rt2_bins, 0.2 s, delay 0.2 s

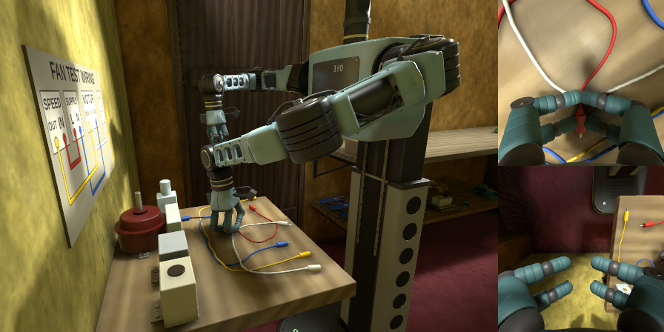R 359 -333 175, -6 0 -100, 0 100 0, 22, tips 19 -19 109, 19 19 109, -19 19 109, -19 -19 109. L 410 -16 -7, -9 8 -99, 62 79 0, 0, tips 19 5 109, 19 -6 109, -19 -11 107, -19 11 107. Base. Camera 576 640 376, -31 -91 -27, -94 33 -2

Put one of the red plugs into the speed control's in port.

0 128 128 128 128 128 128 203 128 128 128 128 128 128 128 128 128 128 128 128 130 135 147 128 128 133 255 128 128 128 128 128 128 128 128 128 128 128 128 128 128 128
